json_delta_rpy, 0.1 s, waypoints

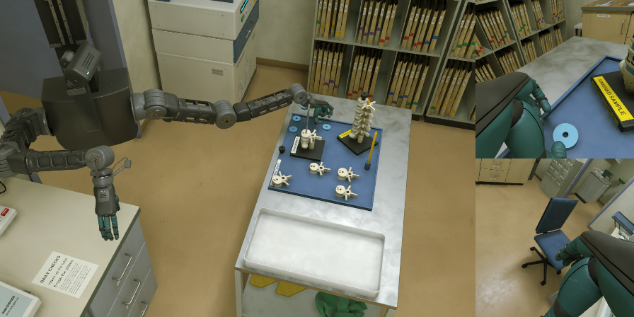R 591 72 326, 3 2 -100, 99 -12 3, 96, tips 15 -12 123, 21 106 124, 4 106 125, -13 107 122. L -5 1026 44, 37 21 -91, 49 -87 0, 29, tips 16 -16 107, 16 -78 108, 6 -44 74, -10 -40 66. Base. Camera 1598 290 1604, -68 13 -72, 21 98 -2

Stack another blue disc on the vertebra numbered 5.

{"right": {"position": {"x": -0.2, "y": 0.4, "z": -0.4}, "thumb": {"thumb_x": -0.1, "thumb_y": 0.0, "thumb_z": 0.0}}, "left": {"position": {"x": 14.1, "y": 6.8, "z": -31.3}, "rotation": {"roll": 0.1, "pitch": -0.4, "yaw": 0.7}, "grip": 0.31, "thumb": {"thumb_x": -0.1, "thumb_y": 0.2, "thumb_z": 0.0}, "index": {"index_x": 0.0, "index_y": -0.2, "index_z": 0.0}, "middle": {"middle_x": 0.0, "middle_y": 0.0, "middle_z": -0.6}, "ring": {"ring_x": 0.0, "ring_y": 0.0, "ring_z": 0.1}}, "base": {"forward": -0.2, "left": 0.1, "turn_left": 0.0}}
